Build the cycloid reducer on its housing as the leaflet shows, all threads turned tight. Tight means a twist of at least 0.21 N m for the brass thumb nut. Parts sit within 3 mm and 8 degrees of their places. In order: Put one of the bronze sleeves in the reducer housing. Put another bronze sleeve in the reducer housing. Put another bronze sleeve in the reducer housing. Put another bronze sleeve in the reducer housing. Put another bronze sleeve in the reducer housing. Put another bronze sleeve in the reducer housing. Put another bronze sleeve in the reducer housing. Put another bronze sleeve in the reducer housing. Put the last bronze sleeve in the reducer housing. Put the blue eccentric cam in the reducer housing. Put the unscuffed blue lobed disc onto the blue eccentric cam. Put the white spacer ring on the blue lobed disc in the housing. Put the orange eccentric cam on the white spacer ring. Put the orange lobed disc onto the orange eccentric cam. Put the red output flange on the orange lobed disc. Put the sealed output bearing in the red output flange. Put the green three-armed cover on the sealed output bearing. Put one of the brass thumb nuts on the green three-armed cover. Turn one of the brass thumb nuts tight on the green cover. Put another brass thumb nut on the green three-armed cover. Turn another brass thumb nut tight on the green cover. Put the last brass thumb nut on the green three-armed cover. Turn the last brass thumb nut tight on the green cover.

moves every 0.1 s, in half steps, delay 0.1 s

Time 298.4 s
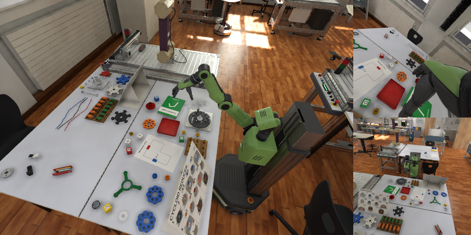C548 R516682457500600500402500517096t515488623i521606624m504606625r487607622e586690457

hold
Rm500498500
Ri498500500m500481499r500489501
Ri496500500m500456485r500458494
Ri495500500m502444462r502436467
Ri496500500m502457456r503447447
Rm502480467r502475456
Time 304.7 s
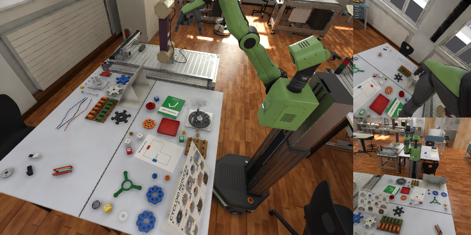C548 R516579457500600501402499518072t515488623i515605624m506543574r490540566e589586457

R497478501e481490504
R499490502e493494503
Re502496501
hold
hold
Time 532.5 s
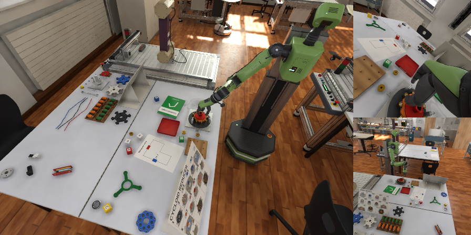C548 R555724461500600500400500504023t515520625i515573625m506544574r490541566e617697522

R501486477
hold
R500500500500500500500
R500500500
hold
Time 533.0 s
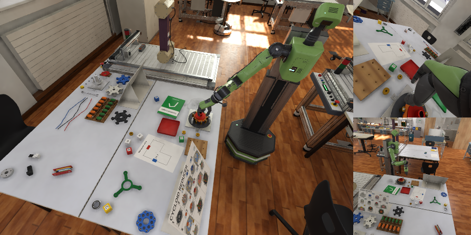C548 R554721457500600500400500497023t515520625i515573625m506544574r490541566e617696518

B501500500
B505500499
B510500497
B516500496
B522500495
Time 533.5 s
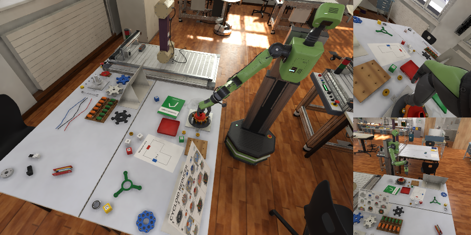C548 R553721455500600500400500497023t515520625i515573625m506544574r490541566e616696517

B527500494
B533500493
B538500491
B543500490
B547500488
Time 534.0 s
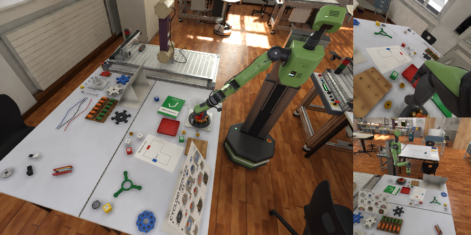C548 R544721445500600500400500500023t515520625i515573625m506544574r490541566e609696506

B551499487
B556499485
B560499485
B563499485
B566499483
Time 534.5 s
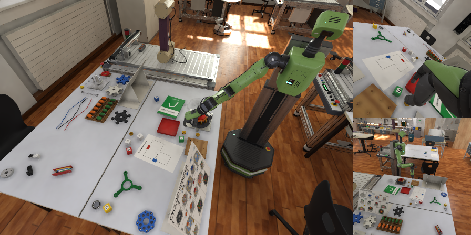C548 R527721429500600500400500505023t515520625i515573625m506544574r490541566e596696487

B570499482
B572499482
B574499481
B576499481
B577498480
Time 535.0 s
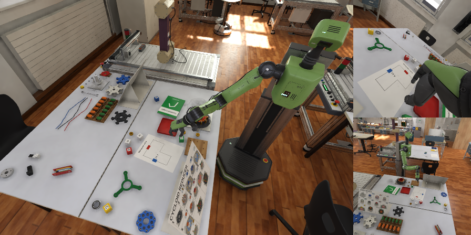C548 R505721409500600500401500511023t515520625i515573625m506544574r490541566e578696463

R499500502 B578498479
B579498480
B579499482
R501500498 B579499481
R501500498 B577499480
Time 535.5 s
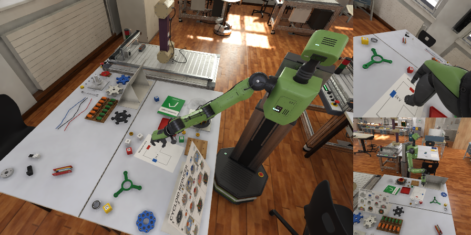C548 R478721389500600500402500519023t515520625i515573625m506544574r490541566e555696438

B577498479
B575498480
B573499482
B571499484
B568499483
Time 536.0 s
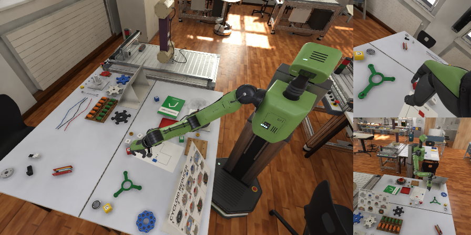C548 R451721371500600500403500525023t515520625i515573625m506544574r490541566e531696415

B565499482
B562499484
R500500500 B558499485
B554499487
B550499488
